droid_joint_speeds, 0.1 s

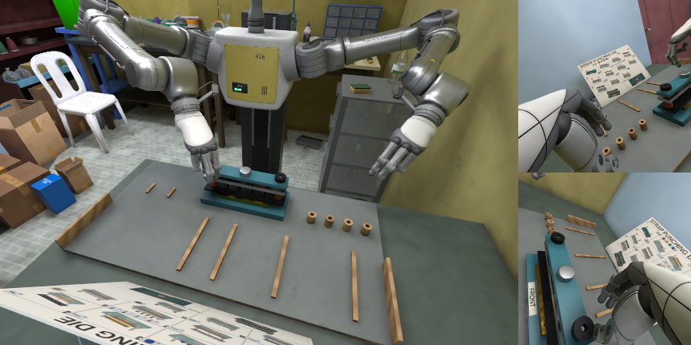R joints 106 42 -96 86 -83 42 -155, 647 49 129, 0 0 -100, 74 68 0, 33, tips 15 28 134, 25 77 136, 7 77 135, -11 43 71. L joints 83 113 -88 120 123 -25 -4, 550 460 151, 17 -33 -93, -93 26 -27, 37, tips 14 -24 134, 25 -77 135, 7 -77 135, -11 -43 71. Torso joints 620. Base. Camera 1084 298 517, -75 -20 -63, -27 96 2

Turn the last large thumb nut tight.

[-0.01, 0.06, 0.01, 0.17, -0.03, -0.04, -0.04, 0.62, -0.003, -0.013, 0.004, 0.000, 0.000, 0.000, 0.000, 0.000, 0.000, 0.000, 0.000, 0.000, 0.00, 0.00, -0.01, -0.02, 0.03, 0.00, -0.04, 0.64, 0.000, 0.000, 0.000, 0.000, 0.000, 0.000, 0.000, 0.000, 0.000, 0.000, 0.000, 0.000, 0.000, 0.000, 0.000, 0.00]
